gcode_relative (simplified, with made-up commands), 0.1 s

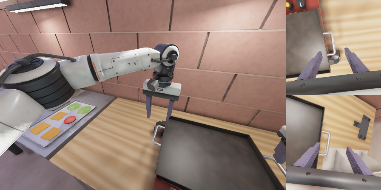R 282 -481 1067, 9 -47 -88, -35 -84 42, 83. L 466 -80 1074, 1 0 -100, 39 92 1, 72. Base. Camera 160 -3 1380, 85 -3 -52, -3 -100 0

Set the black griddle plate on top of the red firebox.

T1 G91 G1 X-0.5 Y0.9 Z5.7 A0.0 B0.0 C0.0 S90.9
T2 G91 G1 X-0.3 Y0.1 Z5.3 A0.0 B0.0 C0.0 S89.6
